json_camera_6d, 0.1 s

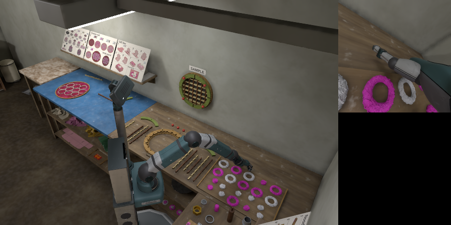R 523 418 1757, 2 81 59, 96 -17 21, 36, tips 107 53 71, 21 104 125, 7 104 127. Base. Camera 1393, -1 -81 -59
{"arm": {"position": [0.523, 0.418, 1.757], "rotation": [-0.269, -0.565, 0.780, 0.963, -0.175, 0.206], "gripper": 0.036, "thumb": [0.107, 0.053, 0.071], "index": [0.021, 0.104, 0.125], "middle": [0.007, 0.104, 0.127]}, "base": [0.000, 0.000, 0.000]}

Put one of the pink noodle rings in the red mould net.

{"arm": {"position": [0.525, 0.412, 1.754], "rotation": [-0.268, -0.568, 0.778, 0.963, -0.163, 0.213], "gripper": 0.040, "thumb": [0.107, 0.053, 0.071], "index": [0.021, 0.104, 0.125], "middle": [0.007, 0.112, 0.123]}, "base": [0.000, 0.000, 0.000]}
